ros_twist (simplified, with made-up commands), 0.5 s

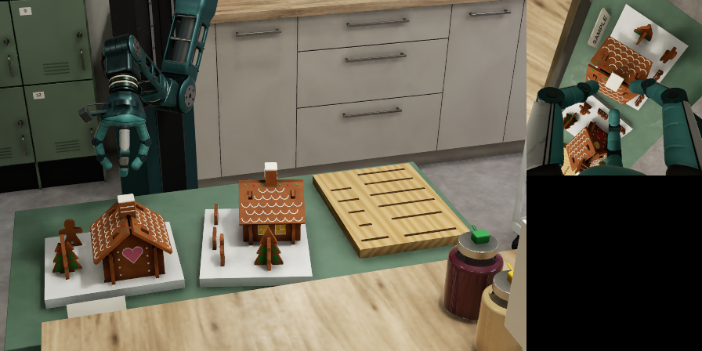R 198 -481 277, 3 -20 -98, -71 68 -16, 49, tips 0 -33 152, 28 16 152, -28 16 152. Base. Camera 1235 -1546 1030, -47 74 -47, 84 53 -1

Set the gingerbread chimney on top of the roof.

twist: {linear: {x: -0.001, y: 0.001, z: 0.017}, angular: {x: -0.07, y: -0.01, z: 0.00}}
gripper: {position: 0.049}
thumb: {thumb_x: 0.000, thumb_y: 0.000, thumb_z: 0.000}
index: {index_x: 0.000, index_y: 0.000, index_z: 0.000}
middle: {middle_x: 0.000, middle_y: 0.000, middle_z: 0.000}
cmd_vel: {linear: {x: 0.000, y: 0.000}, angular: {z: 0.000}}
